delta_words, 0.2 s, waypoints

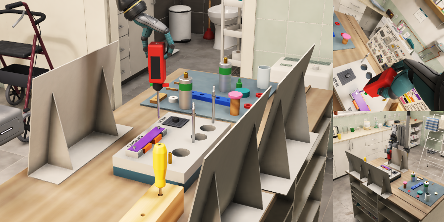R -30 389 1308, 0 100 0, 98 0 -21, 36, tips 13 14 105, 19 63 105, 6 63 105. Base. Camera 689, -1 39 92, 100 1 0

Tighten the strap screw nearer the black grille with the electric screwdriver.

R down 10 away 2 tipaway 0 close 15t503534489i498483496m499484494 B500500500
